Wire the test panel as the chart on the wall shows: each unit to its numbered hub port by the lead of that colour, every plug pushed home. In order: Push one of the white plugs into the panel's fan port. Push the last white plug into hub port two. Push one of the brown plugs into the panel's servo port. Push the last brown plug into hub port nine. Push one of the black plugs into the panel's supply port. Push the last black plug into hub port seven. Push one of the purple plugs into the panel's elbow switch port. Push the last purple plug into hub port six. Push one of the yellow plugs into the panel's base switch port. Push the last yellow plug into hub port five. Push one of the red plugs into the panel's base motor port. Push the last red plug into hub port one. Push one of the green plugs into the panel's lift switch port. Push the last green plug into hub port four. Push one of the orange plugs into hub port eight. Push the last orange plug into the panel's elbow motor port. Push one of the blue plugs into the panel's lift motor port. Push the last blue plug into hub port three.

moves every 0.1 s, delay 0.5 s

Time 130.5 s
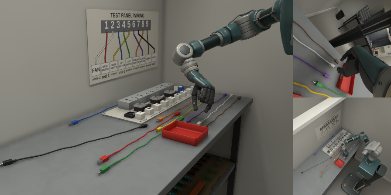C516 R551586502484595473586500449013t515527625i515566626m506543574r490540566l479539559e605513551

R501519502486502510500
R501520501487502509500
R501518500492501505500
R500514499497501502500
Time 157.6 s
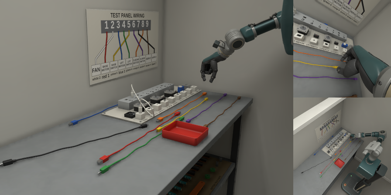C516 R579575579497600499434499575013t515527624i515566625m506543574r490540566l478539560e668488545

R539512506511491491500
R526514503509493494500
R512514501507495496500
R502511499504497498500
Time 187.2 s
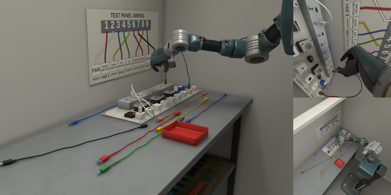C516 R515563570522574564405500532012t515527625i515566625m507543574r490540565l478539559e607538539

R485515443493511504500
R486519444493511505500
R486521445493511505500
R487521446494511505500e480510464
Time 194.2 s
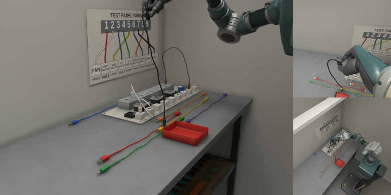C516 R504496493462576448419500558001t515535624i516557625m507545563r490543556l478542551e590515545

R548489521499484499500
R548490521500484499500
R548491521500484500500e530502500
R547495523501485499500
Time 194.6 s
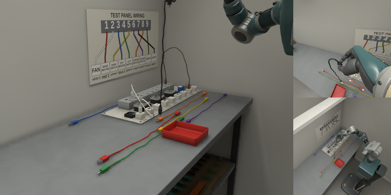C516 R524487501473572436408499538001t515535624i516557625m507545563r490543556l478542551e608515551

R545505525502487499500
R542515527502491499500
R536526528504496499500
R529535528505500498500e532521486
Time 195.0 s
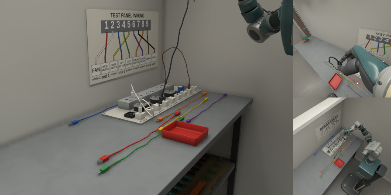C516 R546482511488571431401499516001t516535624i516557625m507545563r490543556l478542551e624515553

R523541527506504498500e527526482
R519545527506506498500e532523479
R518546526506506498500e529523478
R518546525507506498500e526522477
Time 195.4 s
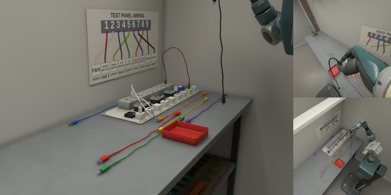C516 R564488523496574433400498504001t516535624i516557625m507545563r490543556l478542551e641518550

R518546526507507498500e525519476
R518546526506507498500e520520476
R516545527505510498500
R514543529504513499500
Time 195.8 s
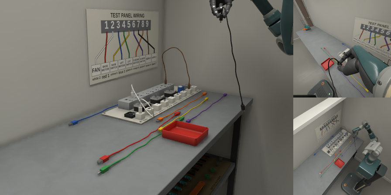C516 R573506536492579439401499511001t516535624i516557625m507545563r490543556l478542551e653529542

R512539531502517499500
R509535532500521499500
R504528531498524501500
R500522528497525502500
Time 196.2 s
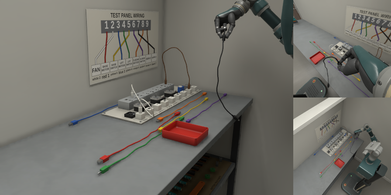C516 R580526548487584447403500524001t516535624i516557625m507545563r490543556l478542551e661538531

R498518526497525502500
R498517525497525503500
R498517525497525504500
R498516525497525504500
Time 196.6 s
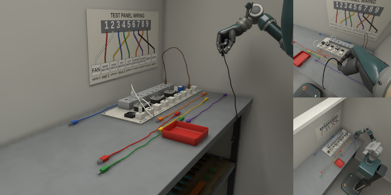C516 R584542563471583453414500551001t516535624i516557625m507545563r490543556l478542551e664546522

R497516524498525504500
R496516524498525505500
R496516524499525505500
R496516524499525505500
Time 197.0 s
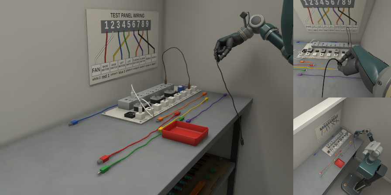C516 R582549575452579463439500579001t516535624i516557625m507545563r490543556l478542551e662552515

R496516523500525505500
R495516523500525505500
R495516524500525505500
R495515524501525505500
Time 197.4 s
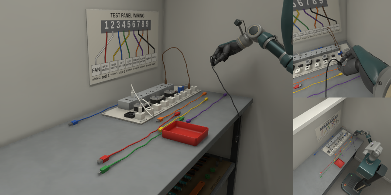C516 R581557588436574481472500596001t516535624i516557625m507545563r490543556l478542551e657558509

R494516524502525505500
R492517524502525505500
R487521526502524505500e449505494
R481525528503522504500e460499503
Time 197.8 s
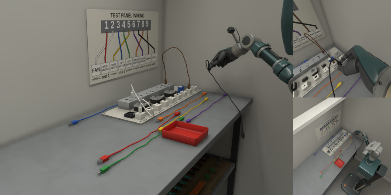C516 R580564599428569506509501600001t516535624i516557625m507545563r490543556l478542551e646565503

R476527524502514502500e475496510
R476525517e481495512
R482520510501501501500
R489515505
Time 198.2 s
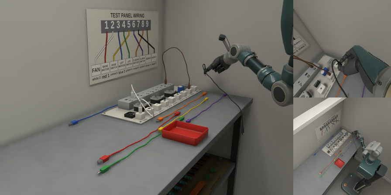C516 R577573612430564533544501590001t516535624i516557625m507545563r490543556l478542551e626570498

R495508501
hold
hold
hold
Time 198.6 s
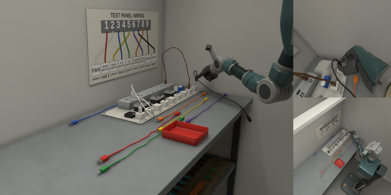C516 R568584621434562542554500584001t516535624i516557625m507545563r490543556l478542551e617568502

hold
hold
R500499499502500499500
R500500500503501498500
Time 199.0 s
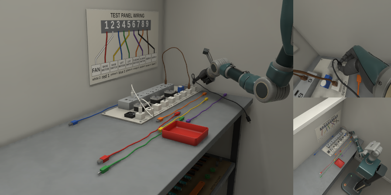C516 R567586622434561543554500584001t516535624i516557625m507545563r490543556l478542551e616568502

R501500500503501499500
hold
hold
hold
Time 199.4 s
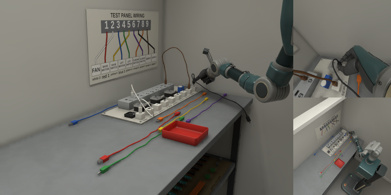C516 R567586622434561543554499584001t516535624i516557625m507545563r490543556l478542551e616568502

hold
R500501499500500499500
R501504499
R501505499
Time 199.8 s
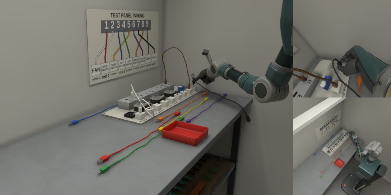C516 R567586622435561545555496584001t516535624i516557625m507545563r490543556l478542551e615568502

R501505499
hold
R500501498
Rt500512496
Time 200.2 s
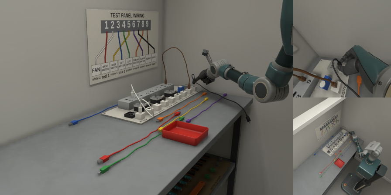C516 R567588622435561545555496584001t516535624i516557625m507545563r490543556l478542551e615568502

hold
hold
R500502499
R500503499
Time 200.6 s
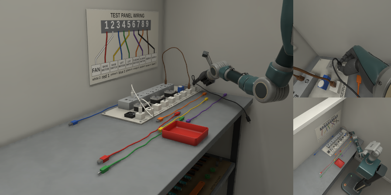C516 R567589622435561546555496584001t516536624i516557625m507545563r490543556l478542551e615568501

R500503499
R500504499
hold
hold
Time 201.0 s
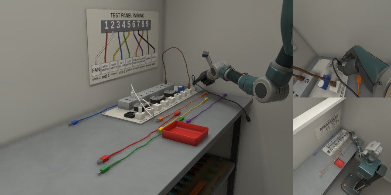C516 R567589622435561546555496584000t516536624i516557625m507545563r490543556l478542551e615568501

hold
R499504499500499499500t501517494i503483494
R499507498t501519493i503482493
R500509498501500499500i503481492
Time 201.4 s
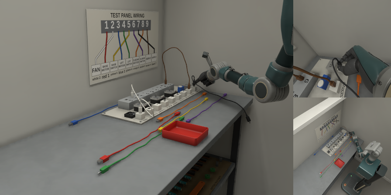C516 R567590622435561546555496584000t516536624i516557625m507545563r490543556l478542551e615568502

R500509498
R499509498500500498500t499518493
R499509498
R499510499
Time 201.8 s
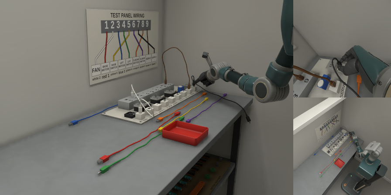C516 R567590622435561546554495584000t517536624i517557625m507545563r490543556l478542551e615568502

R499509499
hold
hold
hold
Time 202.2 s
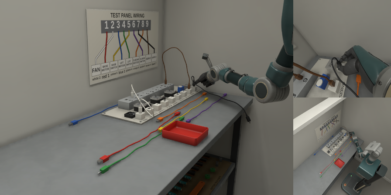C516 R567591622436561547554493584000t518536623i519557625m507545563r490543556l478542551e614568501

hold
R498504499t499511497i500488496
R498501499t500502499i500498499
R498499499t500499500i500501500
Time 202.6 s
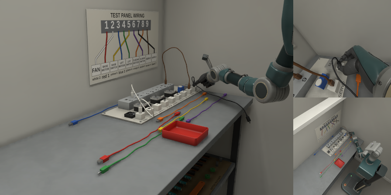C516 R567592622436561547554493584000t518536623i519557625m507545563r490543556l478542551e614568501

R498499499500500500500t500499500i500501500
Rt500498500i500502500
R500498498t500498500i500502500
Rt500496500i500503500
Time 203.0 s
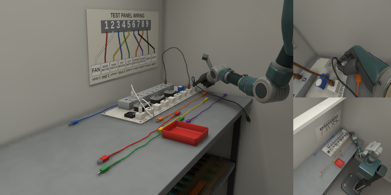C516 R567591622436561546554493584000t518536624i519558626m507545563r490543556l478542551e614568501

Rt500498500
Rt499498500i499503500m500499503r500498502l500498502
Ri498502500m500499506r500499504l500499503
R504495496t498496501i497504500m499500507r500497505l500499504
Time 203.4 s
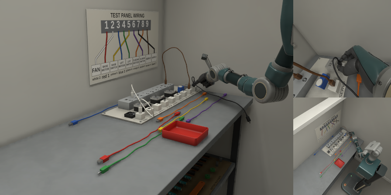C516 R567591622436561546554493584004t518534624i519561626m507545563r490543556l478542551e614568501

R511489492499500501500t498496501m499500506r500499506l501497504e515502498
R518482485498498500500i498503500m500500506l501498504e531503497
R524477478497494499500t499498500m500500502r500500504l501499504e545502497
R522477471496487496500m500500502
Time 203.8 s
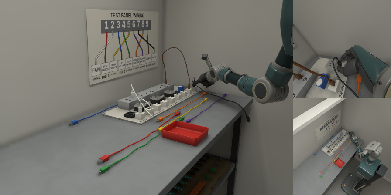C516 R567591622436561546554493584008t517531624i518564626m507544565r490542558l478541552e614568501

R514482466495479493500m500500502r500500502
R507487464495474491500m500500502l500500501
R503490465495473490500r500500501
R502492466495473490500
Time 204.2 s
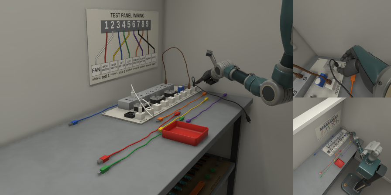C516 R574584616435563542551495586013t515527625i515567626m506544573r490540564l479539557e626570498

R503493467496473490500
R505495467499473489500
R508497468501473489500
R511500469502473490500
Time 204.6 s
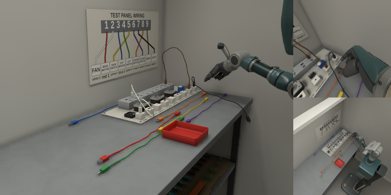C516 R578579601434573515519497598014t515527624i515568626m506544574r490540566l478539559e653563502

R514502470503473490500
R516503471504473490500
R516504471505473491500
R517505470506473492500
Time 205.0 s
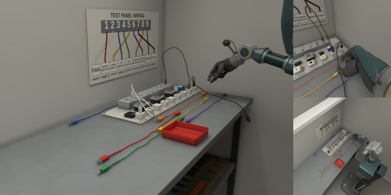C516 R581577586446584489479499598014t515527624i515568626m506544574r490540566l478539559e671550509

R517506470506473492500
R517506470507474493500
R518506469508474494500
R518506468509473495500
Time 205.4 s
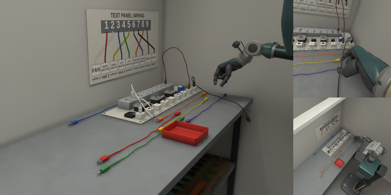C516 R588579573467591477442500582014t515527624i515568626m506544574r490540566l478539559e682538511

R518506469509473495500
R517507469510474496500e510497483
R517507469510474497500e507508474
R517507470510474499500e505511471
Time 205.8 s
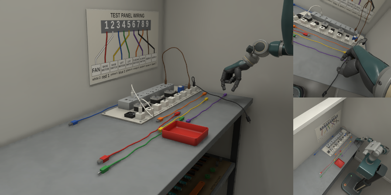C516 R596582560486597479415500553014t515527624i515568626m506544574r490540566l478539559e689531508

R516509472510474500500e504511471
R513512478509477500500e501510477
R508514486507481500500e500505489
R503514493505485501500
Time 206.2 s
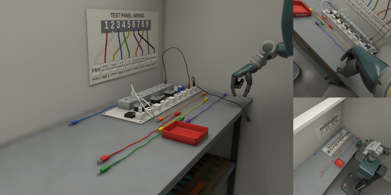C516 R605585547499600491401500515014t515527624i515568626m506544574r490540566l478539559e694530500

R501512497504489501500
R499507498503494500500
R499503499501498500500
hold
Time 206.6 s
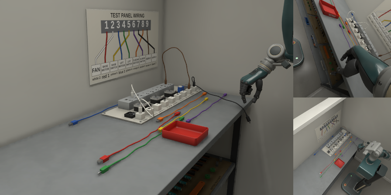C516 R611590538499600505402500481014t515527624i515568626m506544574r490540566l478539559e695533490

hold
hold
hold
hold
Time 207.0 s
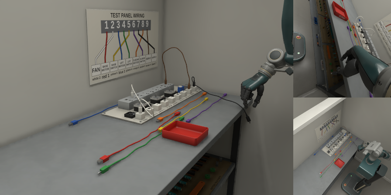C516 R611594537497600509404500471014t515527624i515568626m506544574r490540566l478539559e695533490

R498500500
hold
R499500500
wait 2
R501501501502496500500
R503502502504492501500
R506504504506487503500
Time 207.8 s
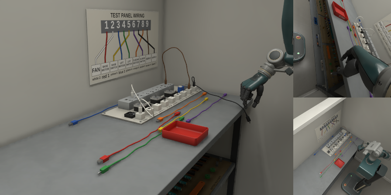C516 R611594537497600508404500471014t515527624i515568626m506544574r490540566l478539559e695534491

R508506506508482504500
R510509509509479505500
R510513510509478506500
R504522510507484505500
R498530508504491502500
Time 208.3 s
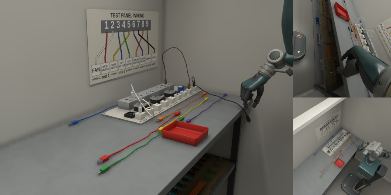C516 R612595538495599512407500463014t515527624i515568626m506544574r490540566l478539559e695533491

R496526506
R496517504
R498508502
R499502500
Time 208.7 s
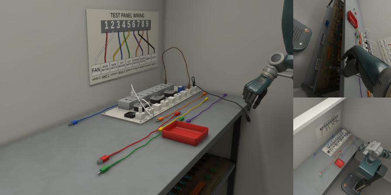C516 R616600543482596521423499437014t515527624i515568626m506544574r490540566l478539559e694534493

hold
R499500499
Rt500503500i500496500
Rt500505500i500494500
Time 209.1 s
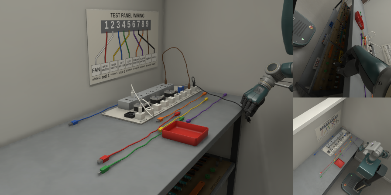C516 R614610546480595522426500433014t515527624i515568626m506544574r490540566l478539559e690538496

R500501500i500494500
Rt500504500i501493500
Rt500504500i501493500
Rt500504500i501493500
Rt500504500
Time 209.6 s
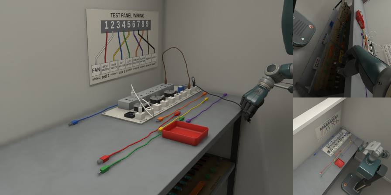C516 R614610546480595523426500433012t515528624i515566626m506544574r490540566l478539559e690538496

Rt500504499i500494498
Rt501508497i501491496m500500497r500500498l501500498
Rt501512496i502488495r500500497
R499499499m500500497l501501497
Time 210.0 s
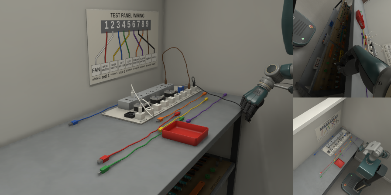C516 R614610546480595523426500433004t515532625i516559626m506544574r490540566l478539559e690538496

R499495499t502514496i502489496m500500497r500500497
R500491499t502512497i502491497m500500497r500500497l501500498
R500493499t502508498i501495499m500500497l500500498
Rt502507498m500500497r500500497l500500498
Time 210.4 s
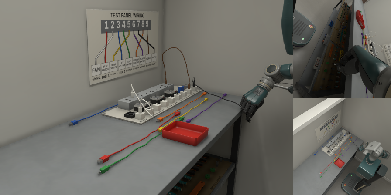C516 R614610546480595523426500433002t515533625i516556626m506544573r490540565l479539558e690538496

Rm500500497r500501498
Rl500501499
hold
hold
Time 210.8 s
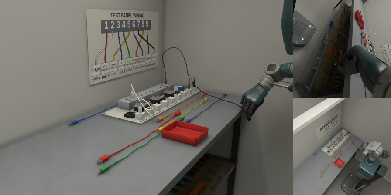C516 R614608546480595523426500433002t514533624i517556625m506544569r490540561l479540556e691537496

hold
hold
R499498500
R499491500t501510497i501489496r499501499
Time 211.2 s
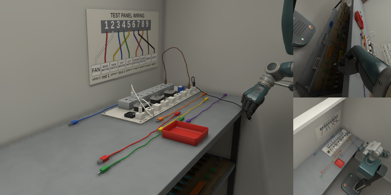C516 R614608546480595523426500433002t515533624i516557626m506544566r490541559l479540554e691537496

R499483499t502513496i502486495m500500499l500500499
R496473500501501501500m500501498r500501498l500501498
R490465502501502502500t502514496r500501498
R474464508503504503500m500501498r500501498
R459468513506506505500
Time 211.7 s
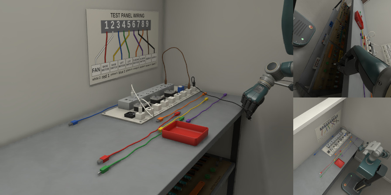C516 R614606546480595523426500433002t515533624i516557626m506544566r490541559l479541553e691537496

R449474516508508506500r500501499l500500499
R445478516509509506500t503516495i502485495
R443480517510509507500t503518494i502483493
R443481517510509507500t503521492i503480491
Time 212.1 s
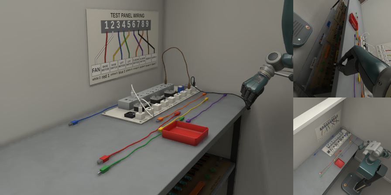C516 R609593548478594526423500436002t515534624i517556626m506545564r490542557l478542552e692534497

R443481516510508506500t504524491i505477490
R443481516510509506500t504526489i505476488
R443481516510509506500t506529487i503473486
R443482516510509505500i505474487e449526513
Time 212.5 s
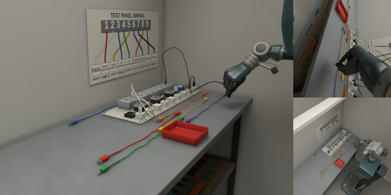C516 R586582556474588540416500446002t515534624i516556626m506545563r490543556l478542551e684539507

R443482516511509504500e443528508
R442482516511509504500t506528488m500500499e439524506
R443484518511509504500e438519503
R445488522511508504500e438514501
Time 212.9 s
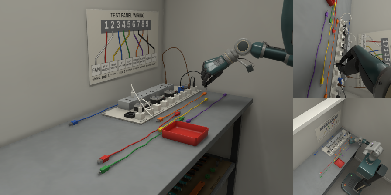C516 R561574564474579556409500458001t514534624i516555625m506545563r490543556l478542551e668547517

R450498530510507503500e444507502
R458510537508505502500e452499504
R471522541505503501500
R483530541
